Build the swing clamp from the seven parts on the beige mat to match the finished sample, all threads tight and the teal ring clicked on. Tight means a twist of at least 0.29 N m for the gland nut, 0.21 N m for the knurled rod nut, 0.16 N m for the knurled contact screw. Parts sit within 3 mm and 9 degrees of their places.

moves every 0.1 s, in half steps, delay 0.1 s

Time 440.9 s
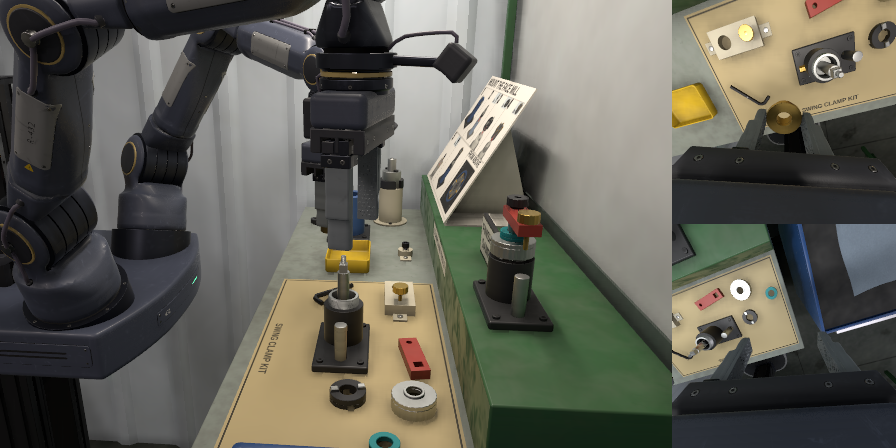C518 R506542372500600500469500405082e432493398 L499566457499600501457500410043e449491515

L518484420498504498500
L514496437
L510508453
L505514474
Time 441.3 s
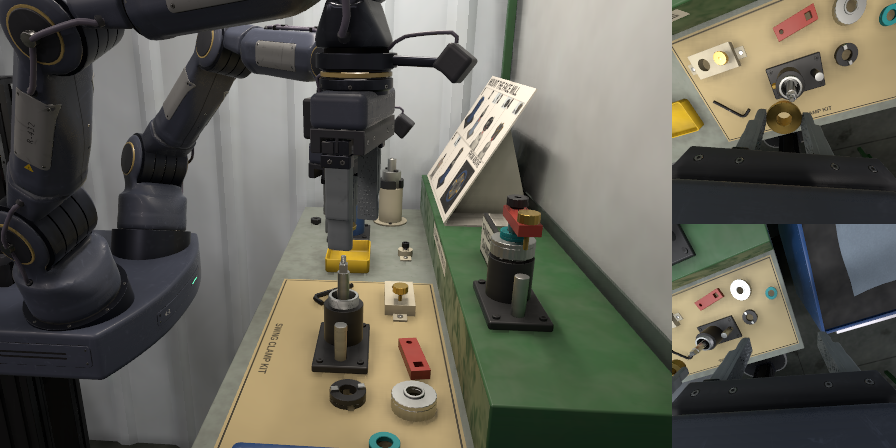C518 R506542372500600500469500405082e431493398 L503563439500600501455501411043e453500500

L501514490
L500508498
L498504502500502500500
hold
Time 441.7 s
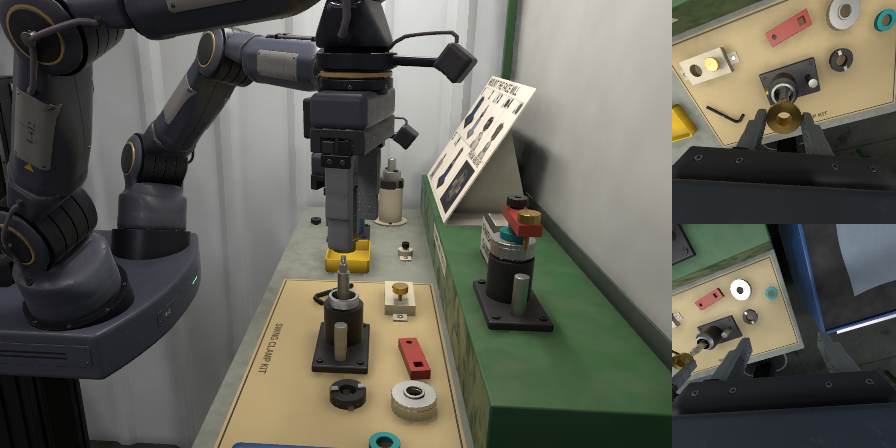C518 R506542372500600500469500405082e431493398 L504566436500600500455500411043e454504497

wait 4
L498496504
L497496506
hold
hold
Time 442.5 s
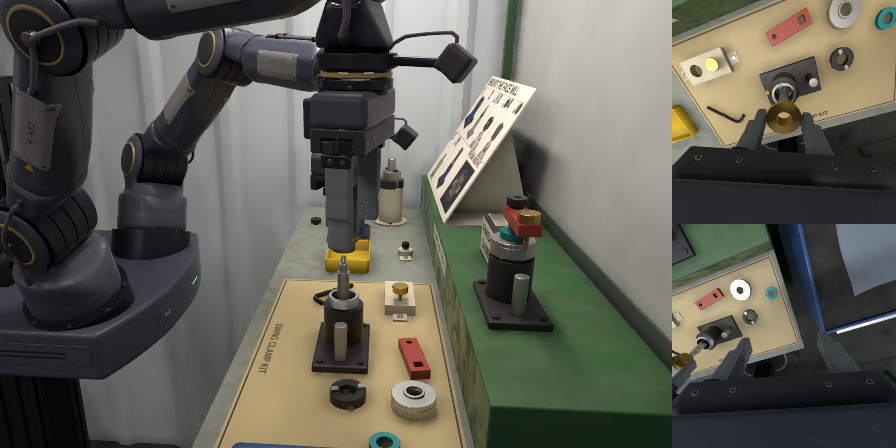C518 R506542372500600500469500405082e432493398 L504566436500600501454500411043e454504497

L498498502
hold
L498502502
L498506502
L498514504
L498520504
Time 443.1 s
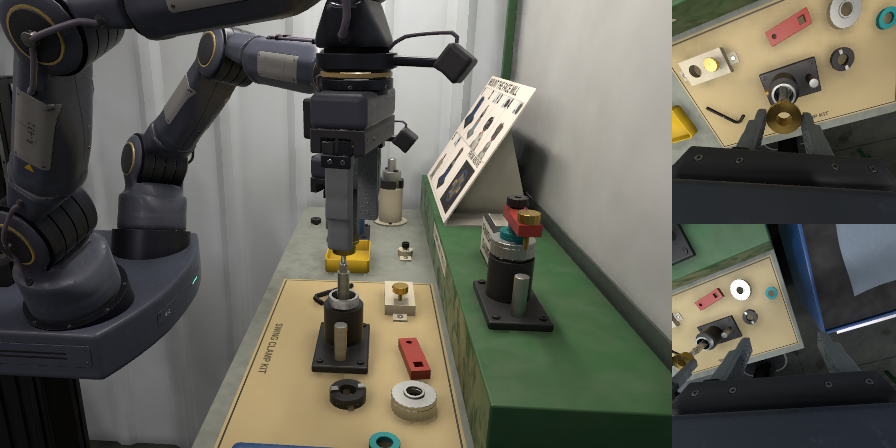C518 R506542372500600500469500405082e432493398 L504568436500600501454500411043e454504497

L498524504
L498528502
L498530502
L498528502
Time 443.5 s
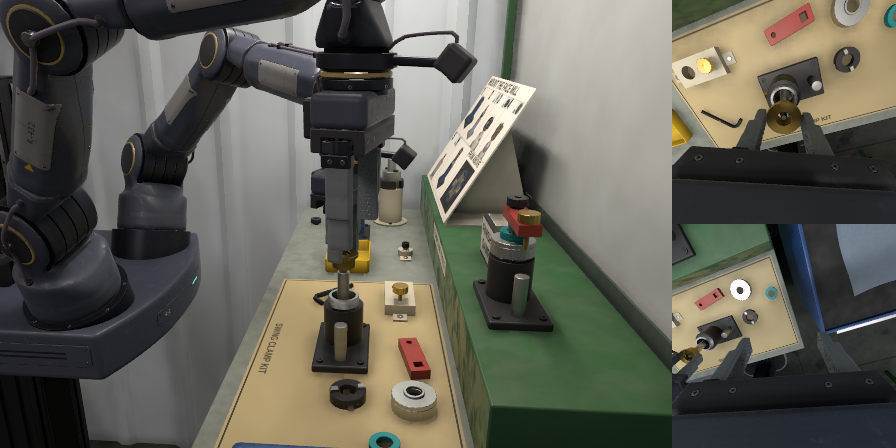C518 R506542372500600500469500405082e432493398 L504574436500600501454501411043e455504497

L498528504
L498526504
L498526504
L498526502
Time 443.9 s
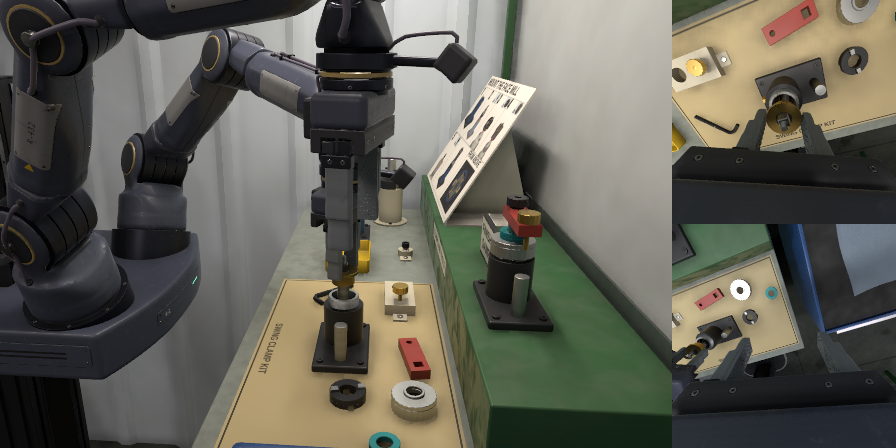C518 R506542372500600500469500405082e432493398 L504580436500600501454500411043e456505497

L498524502
L498520502
L498514502
L498512502
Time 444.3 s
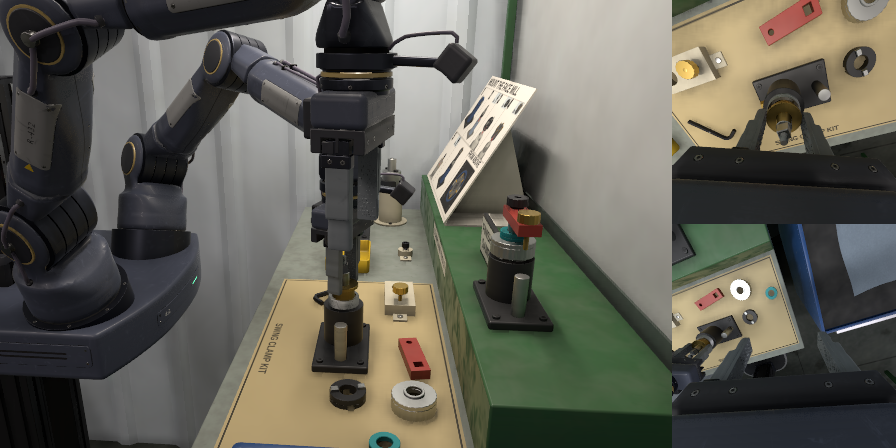C518 R506542372500600500469500405082e432493398 L504585436500600501454500411043e457507496

L498512504
L498512504
L498506502
L498502502
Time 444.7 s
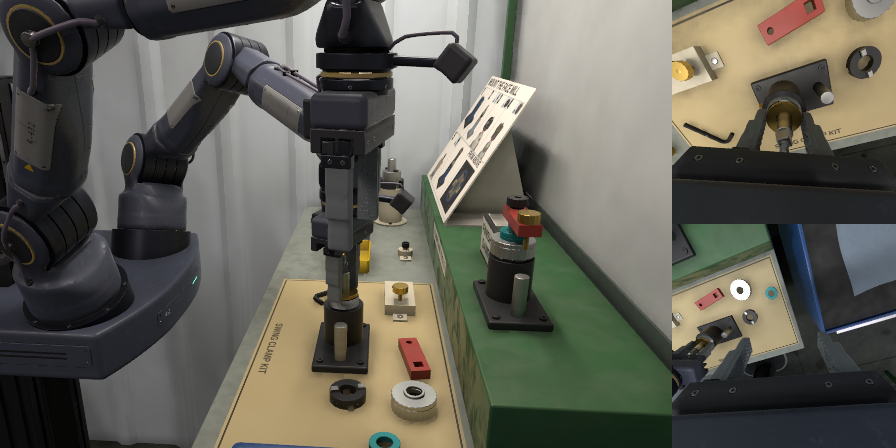C518 R506542372500600500469500405082e431493398 L504588436500600501454500411043e457507496

L498502502
hold
hold
L498498502
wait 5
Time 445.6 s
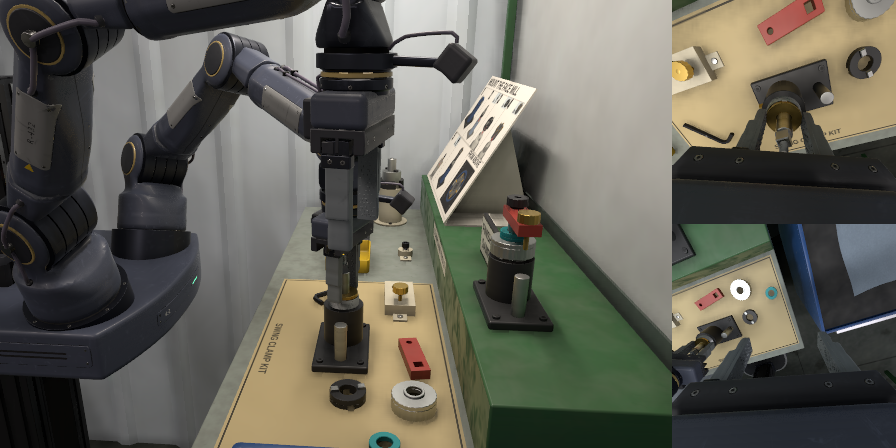C518 R506542372500600500469500405082e432493398 L504588436500600501454500411043e457508496

hold
hold
L498498502500500500516
hold
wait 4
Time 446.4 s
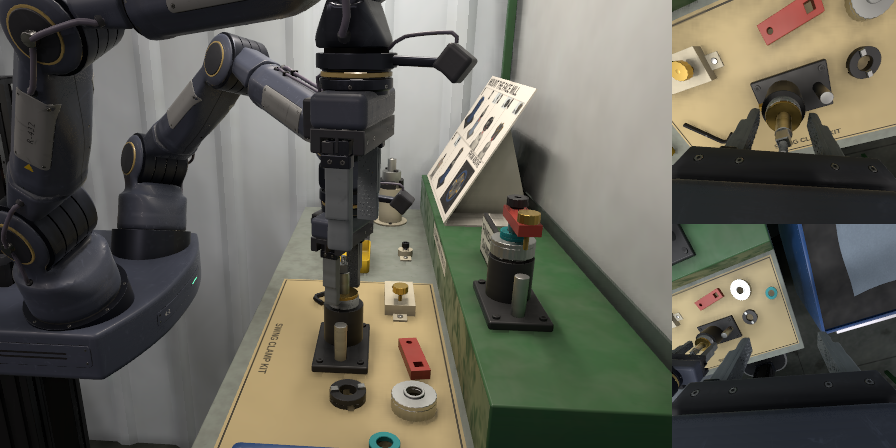C518 R506542372500600500469500405082e432493398 L504588436500600501454500411059e457508496

R498500504 L498496504
R501508506500498500500 L498490504
R505518513500492500500 L500478502
R512536520500484500500 L500454502498500500500
R517550526500478500500 L498434504
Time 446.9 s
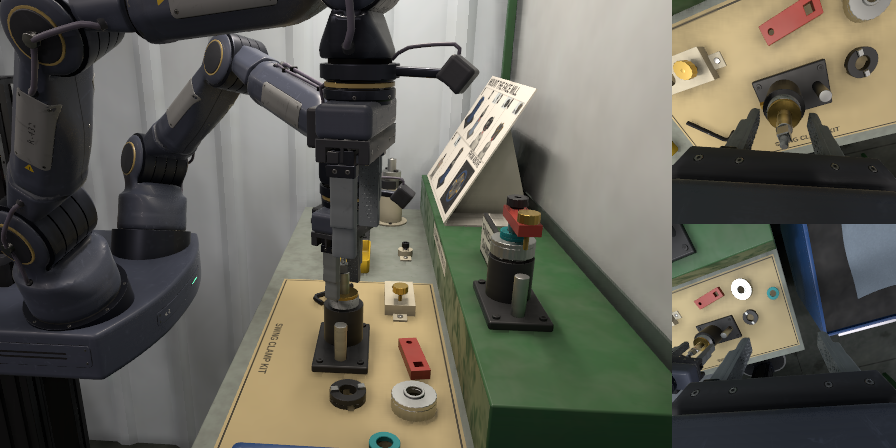C518 R507545373500600500473500404082e432493397 L504585436500600501454500411059e457507496

R522566535500474500500 L497422512500498500500
R527578542500468500500 L495420524500496500500
R531584544500464500500 L495434546500494500500
R531586546500462500500 L492450566500490500500
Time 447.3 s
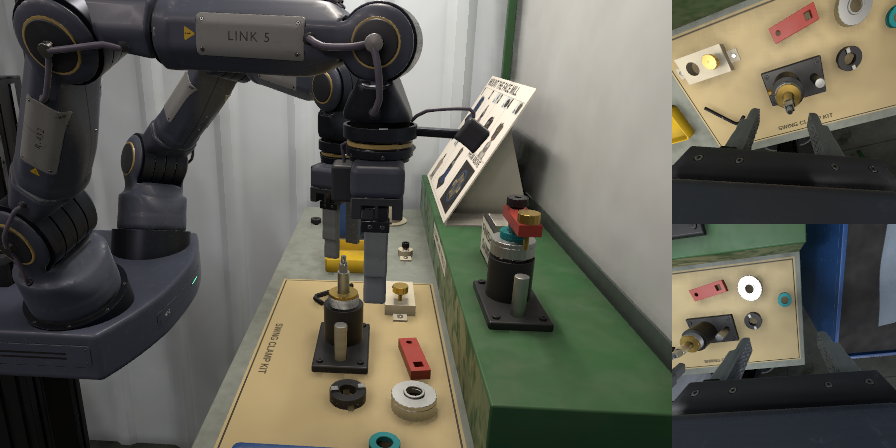C518 R512560380500600500493500400082e435495397 L503569439500600500456500410059e454502499

R531590546498462498500 L490470587500486500500
R531588544498464498500 L488484601500484500500
R531584544500466500500 L487492609500484500500
R529582542500466500500 L486496613502484500497
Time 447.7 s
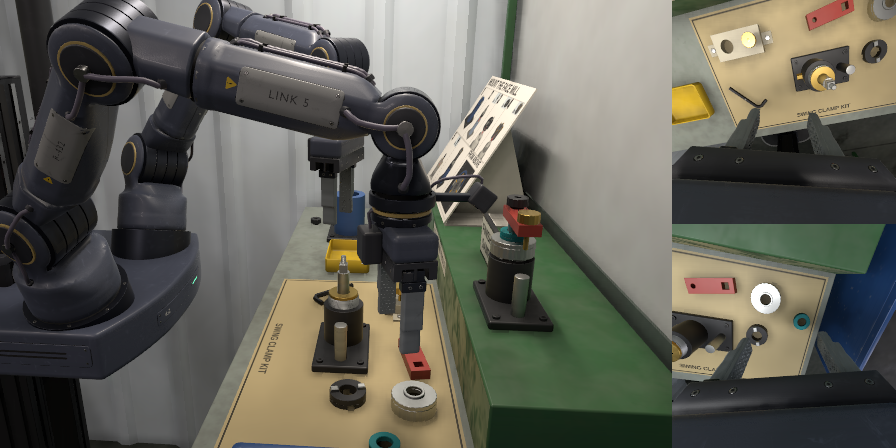C518 R519579389500600500521500402082e442500397 L502564458500600500465500406059e450492513

R524568535500470498500 L487496611502484500500
R519556528500476498500 L486494613500482500500
R512536520500484500500 L485494611500482500500
R507522513500490500500 L485496611500484500500
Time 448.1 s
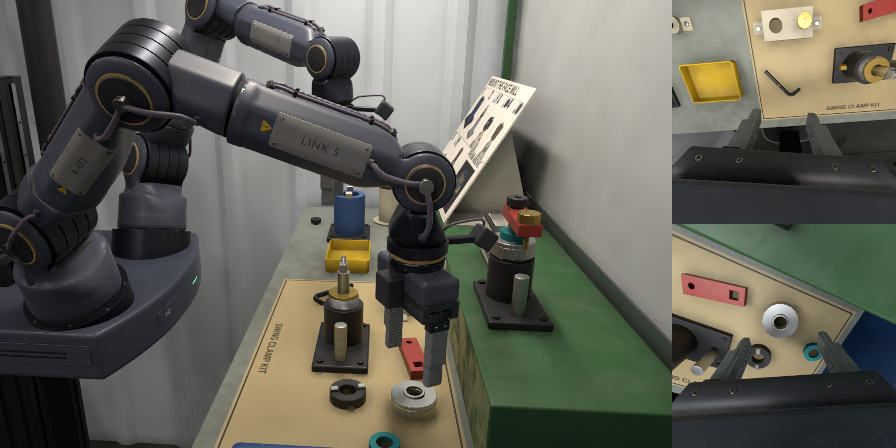C518 R525594396500600500540500408082e450507397 L499563482500600500477500403056e442484529

R503508506 L487496609500484500500
L486496613502484500500
L487496611502484502500
L487496609500484502497
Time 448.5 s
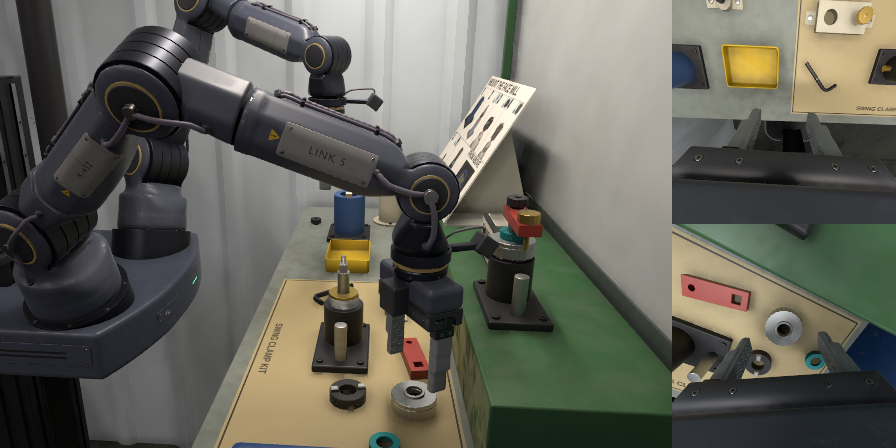C518 R525596397500600500543500410082e452509398 L497563502501600500487500401056e434480544

L487496611500482500500
L485496611502482500500
L485496609502484500500
L487496611500484500500
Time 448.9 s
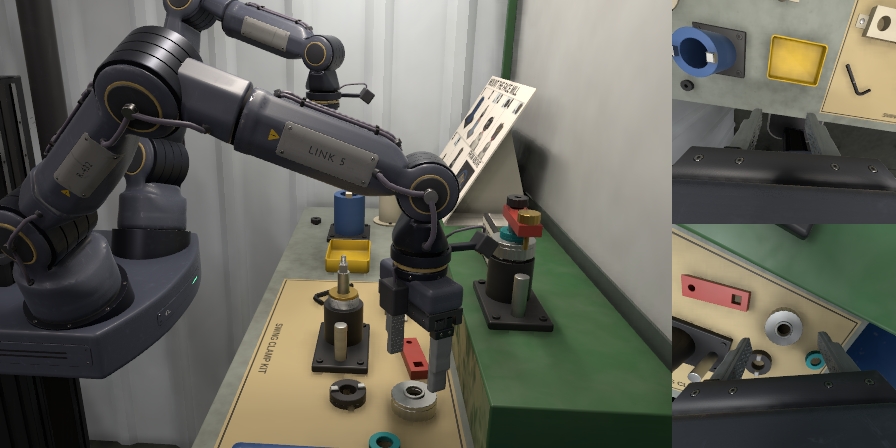C518 R525596397500600500543500409082e452509398 L494562529500600500502500400053e425479554

L487496609500484500500
L487496609502484500500
L487496609502482500500
L487496607500482500500
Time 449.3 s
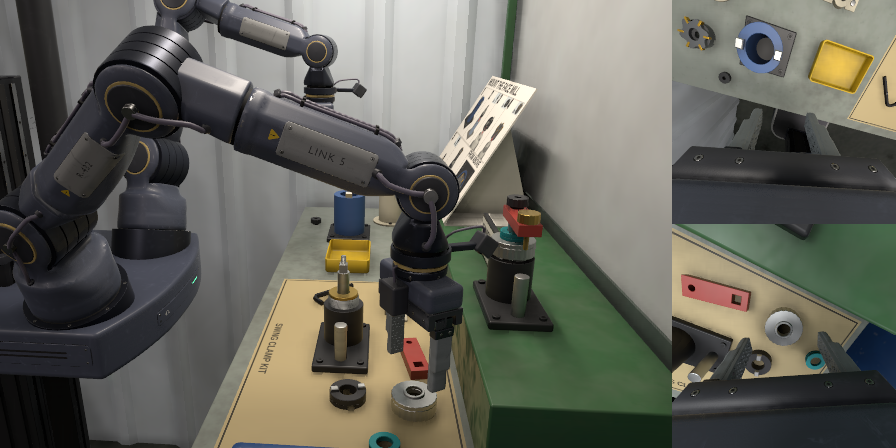C518 R525596397500600500542500409082e452509398 L492561552500600500514500401053e418479561

L487496609500484500500
L488494601500486500500
L489496589502486500500
L491498573502488500500
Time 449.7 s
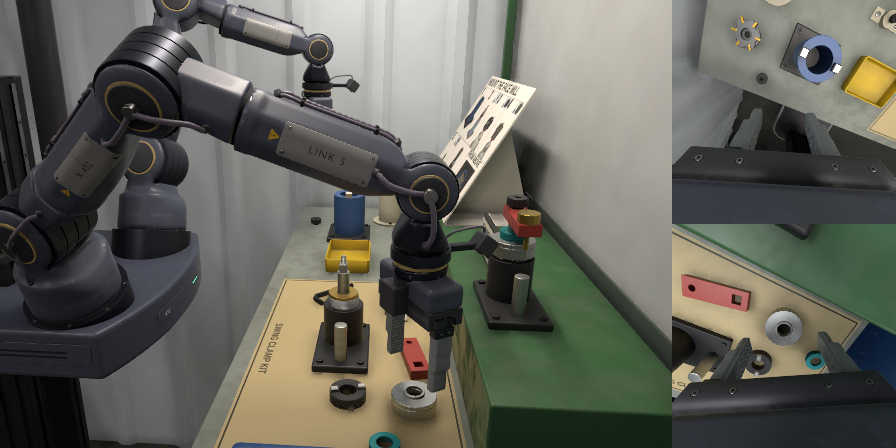C518 R525596397500600500542500409082e452509398 L490561572500600499524499403053e415479563

L492498549502492500500
L494498532
L496498516500498498500
hold
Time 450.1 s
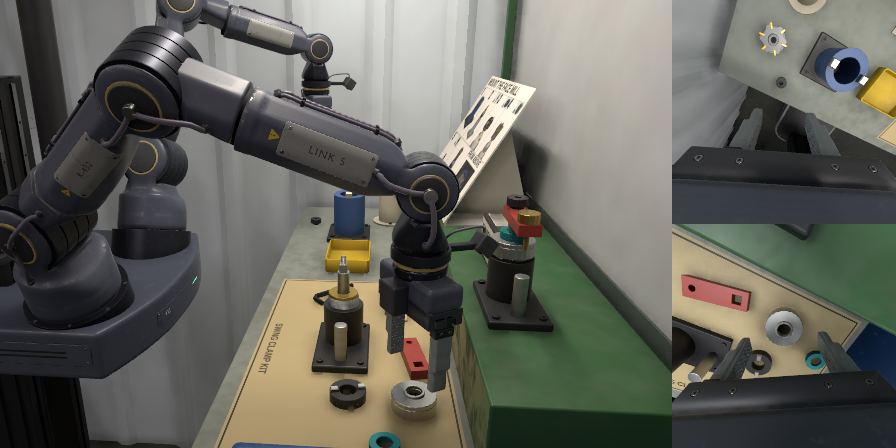C518 R525596397500600500542500409082e452509398 L488561584500600500530500405053e416480564

hold
L498498498
hold
hold
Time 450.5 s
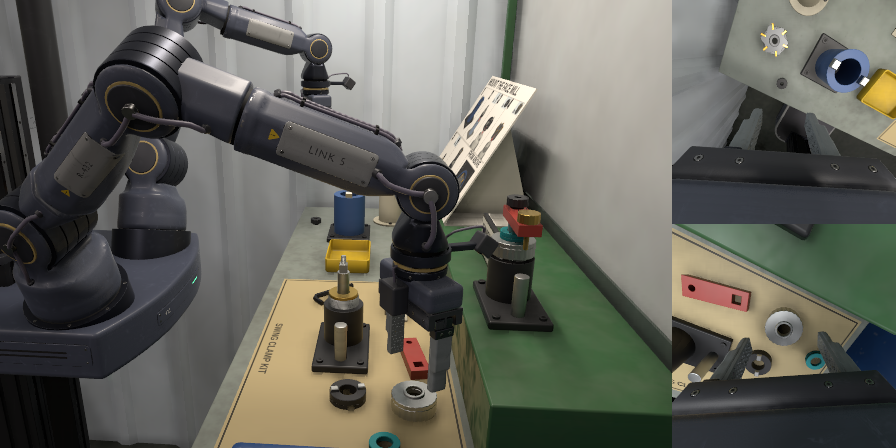C518 R525596397500600500543500409082e452509398 L488561584500600500530500405053e416480564

R498500498 L498500498
L498500496
hold
hold
L498498500
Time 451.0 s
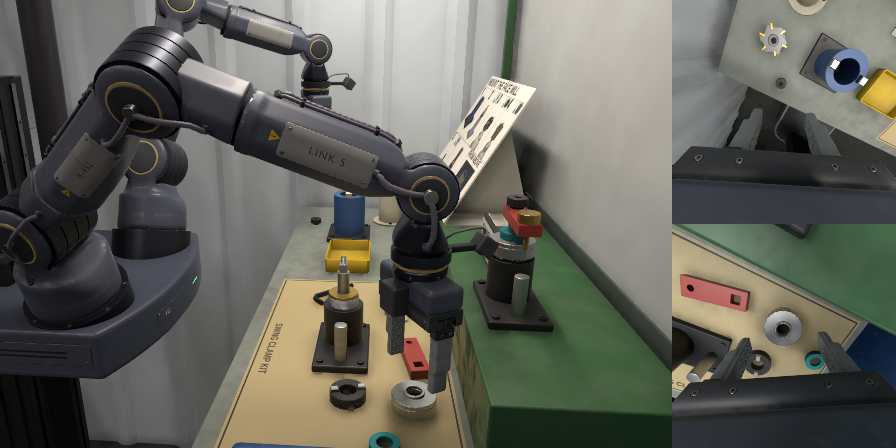C518 R526596397500600500542500409082e452509397 L489561584500600500530500405053e416480564

hold
R496502500
R496510500
R498522500
R498532502
R498538502
